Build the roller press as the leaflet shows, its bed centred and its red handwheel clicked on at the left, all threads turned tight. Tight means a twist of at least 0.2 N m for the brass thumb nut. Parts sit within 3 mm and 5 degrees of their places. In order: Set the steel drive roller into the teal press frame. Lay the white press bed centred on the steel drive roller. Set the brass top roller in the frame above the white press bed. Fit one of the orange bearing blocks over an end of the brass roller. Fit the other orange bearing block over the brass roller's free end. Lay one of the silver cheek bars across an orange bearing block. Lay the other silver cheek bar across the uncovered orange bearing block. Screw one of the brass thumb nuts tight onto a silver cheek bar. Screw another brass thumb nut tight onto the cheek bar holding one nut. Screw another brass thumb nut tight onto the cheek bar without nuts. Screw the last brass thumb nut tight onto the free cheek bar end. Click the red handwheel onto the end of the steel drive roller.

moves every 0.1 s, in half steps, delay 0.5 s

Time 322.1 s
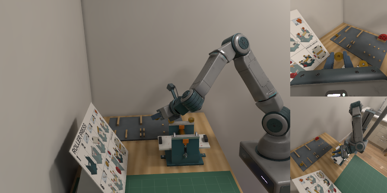C521 R504638551438553558569501572026e593567576

hold
hold
hold
R501500498
R505502496
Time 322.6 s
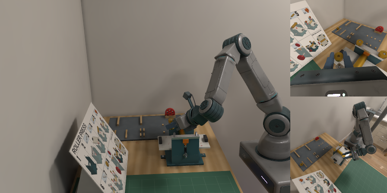C521 R518641534438554558568500573026e591566568

R507502495499500502500
R508504493
R508504493
R506506494
R504508497
R501510498
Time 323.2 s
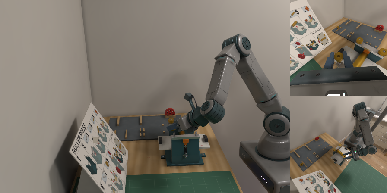C521 R518641533438554557568500573026e591566568

R500512500
R500512500
R500512500
R500510500
R500510500
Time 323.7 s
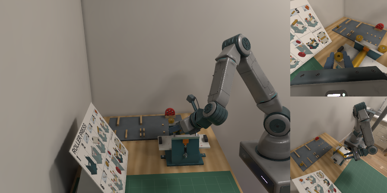C521 R520643532438554557568501573026e590567567

R500510500
hold
R500500500
hold
hold
